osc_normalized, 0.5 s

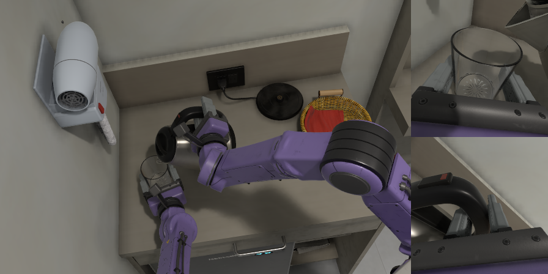R 663 -288 244, 73 -66 -17, -31 -54 78, 29. L 739 -138 47, 85 -49 -21, -50 -87 0, 76. Camera 204 147 1023, 42 -39 -82, -78 -61 -11

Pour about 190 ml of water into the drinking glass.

[0.045, 0.085, 0.083, -0.148, 0.095, -0.005, 0.58, 0.000, 0.000, 0.000, 0.000, 0.000, 0.000, -0.49]
